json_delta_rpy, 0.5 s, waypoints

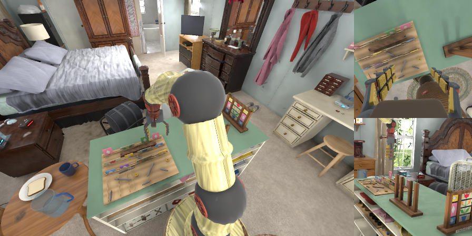R 535 -104 298, -1 0 -100, -54 -84 0, 103. Base. Camera 41 139 949, 56 -45 -69, -63 -78 0

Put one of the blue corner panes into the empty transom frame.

{"arm": {"position": {"x": 55.4, "y": -30.1, "z": -90.9}, "rotation": {"roll": -0.4, "pitch": -0.7, "yaw": -42.5}, "grip": 0.27}, "base": {"forward": -0.8, "left": -0.3, "turn_left": 0.0}}
